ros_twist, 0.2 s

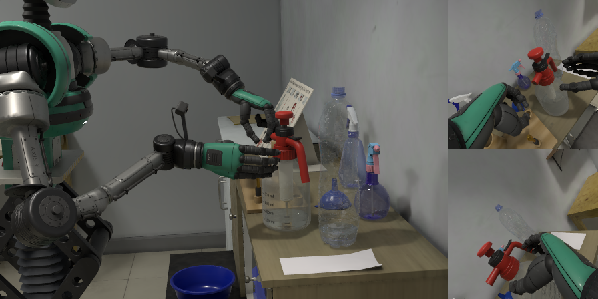R 511 -102 1048, 87 47 -15, 48 -88 1, 75, tips 15 2 125, 21 91 125, 4 92 125, -13 93 122, -27 95 107. L 523 46 1049, 5 -22 -97, -93 35 -12, 10, tips 16 -38 121, 23 -63 124, 6 -63 123, -10 -41 64, -21 -39 58. Base. Camera 363 -1371 1331, 5 98 -21, 100 -6 -5

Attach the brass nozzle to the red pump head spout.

right_twist: {linear: {x: 0.000, y: 0.000, z: 0.000}, angular: {x: 0.00, y: 0.00, z: 0.00}}
right_gripper: {position: 0.074}
right_thumb: {thumb_x: 0.000, thumb_y: 0.006, thumb_z: -0.002}
right_index: {index_x: -0.004, index_y: -0.002, index_z: 0.000}
right_middle: {middle_x: 0.000, middle_y: 0.009, middle_z: 0.000}
right_ring: {ring_x: 0.000, ring_y: 0.000, ring_z: 0.000}
right_little: {little_x: 0.000, little_y: 0.000, little_z: 0.000}
left_twist: {linear: {x: -0.006, y: 0.045, z: -0.063}, angular: {x: 0.24, y: -0.02, z: -0.64}}
left_gripper: {position: 0.020}
left_thumb: {thumb_x: -0.002, thumb_y: 0.016, thumb_z: 0.004}
left_index: {index_x: 0.002, index_y: -0.001, index_z: 0.004}
left_middle: {middle_x: -0.001, middle_y: -0.003, middle_z: 0.005}
left_ring: {ring_x: 0.000, ring_y: -0.003, ring_z: -0.003}
left_little: {little_x: -0.001, little_y: -0.001, little_z: -0.002}
cmd_vel: {linear: {x: 0.000, y: 0.000}, angular: {z: 0.00}}
